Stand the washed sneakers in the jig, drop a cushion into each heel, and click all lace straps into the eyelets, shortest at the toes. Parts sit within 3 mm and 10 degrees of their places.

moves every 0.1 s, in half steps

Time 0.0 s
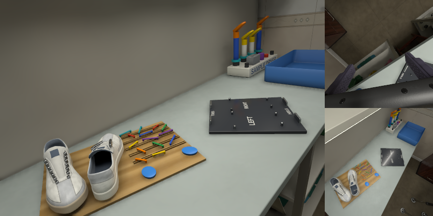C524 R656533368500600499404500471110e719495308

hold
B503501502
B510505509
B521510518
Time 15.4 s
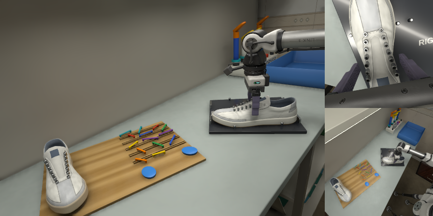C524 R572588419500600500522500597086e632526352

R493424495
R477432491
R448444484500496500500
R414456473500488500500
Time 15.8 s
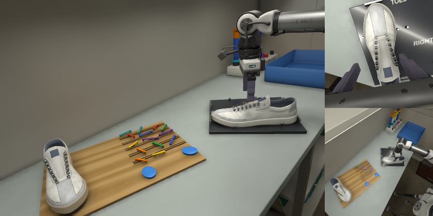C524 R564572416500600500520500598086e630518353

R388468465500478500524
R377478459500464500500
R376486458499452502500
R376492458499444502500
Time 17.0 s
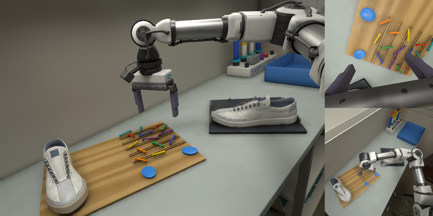C524 R486567390500600500409501542110e579517385

R375500460502426501500
R376500461502428501500
R377500459500430500500
R376500458500434500500
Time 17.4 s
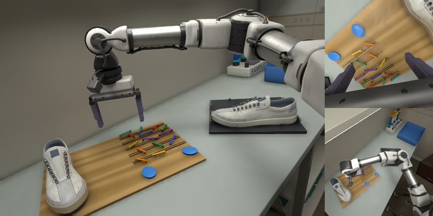C524 R459567382501600500400501490110e552517387

R376502458500440500500
R377502459501448503500
R377504459501456503500
R377506459502466501500
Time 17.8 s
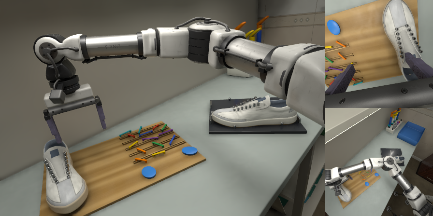C524 R433568373500600500411500455110e526518380

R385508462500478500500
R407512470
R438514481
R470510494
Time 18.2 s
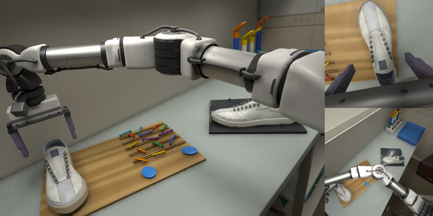C524 R416570367501600500414501449110e506519369

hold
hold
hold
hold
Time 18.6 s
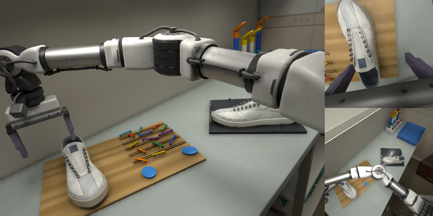C524 R415570367500600500414500449110e505520369

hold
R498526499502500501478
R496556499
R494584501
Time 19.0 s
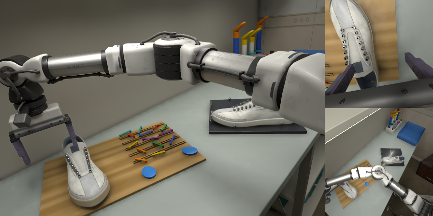C524 R415578367500600501414500449110e505522369

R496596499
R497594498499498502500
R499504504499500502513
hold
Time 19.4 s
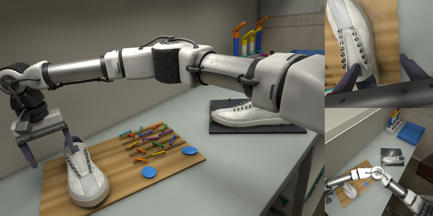C524 R415580368501600502414502450088e504524368

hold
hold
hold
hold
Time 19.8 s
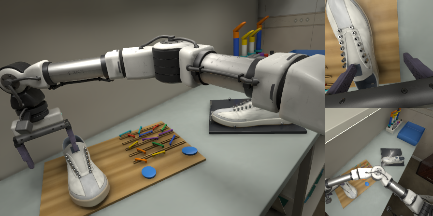C524 R415580368501600502414502450103e505524369

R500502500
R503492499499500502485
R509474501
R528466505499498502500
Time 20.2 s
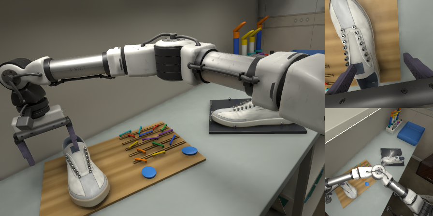C524 R416576368500600501414501450103e506523369

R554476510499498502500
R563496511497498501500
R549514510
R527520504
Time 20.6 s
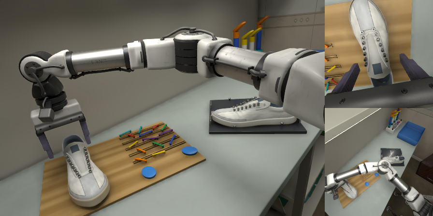C524 R427577370499600500414500448088e517522377

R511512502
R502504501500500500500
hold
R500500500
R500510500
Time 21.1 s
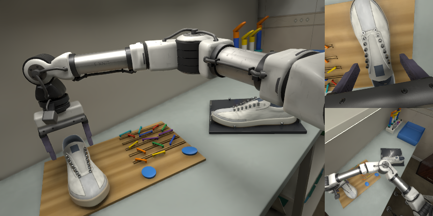C524 R428578370499600500414499448088e518523377

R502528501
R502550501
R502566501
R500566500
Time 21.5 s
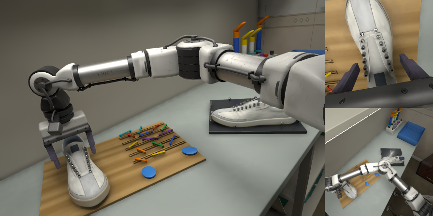C524 R428585370499600500414500448088e518527378

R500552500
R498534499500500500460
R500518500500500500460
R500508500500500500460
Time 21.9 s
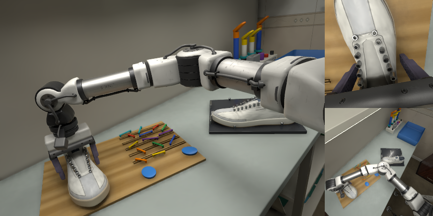C524 R428595370500600500414500448088e518531378

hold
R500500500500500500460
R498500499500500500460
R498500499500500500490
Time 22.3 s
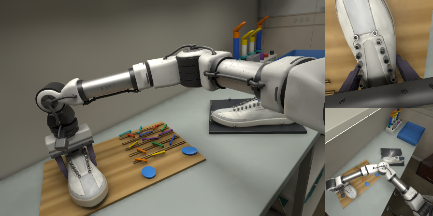C524 R428595370500600500414500448069e518531378

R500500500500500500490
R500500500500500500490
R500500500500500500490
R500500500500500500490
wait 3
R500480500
